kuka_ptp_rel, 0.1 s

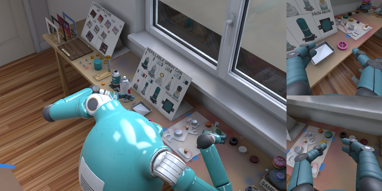R joints 37 45 -28 141 24 -84 133, 461 -126 196, 74 29 -60, 36 -93 1, 39, tips 0 -29 145, 12 27 146, -12 28 146. L joints -32 49 28 117 118 -49 17, 305 399 112, 68 -59 -44, -66 -75 0, 95, tips 0 57 146, 12 -55 147, -12 -55 147. Torso joints 465. Base. Camera -557 -831 1562, 45 58 -68, 78 -62 -1

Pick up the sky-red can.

R: GRIP(39.3)
L: PTP_REL {A1 -0.58, A2 -1.99, A3 2.42, A4 -2.60, A5 2.13, A6 -2.25, A7 -2.46}
L: GRIP(95.0)
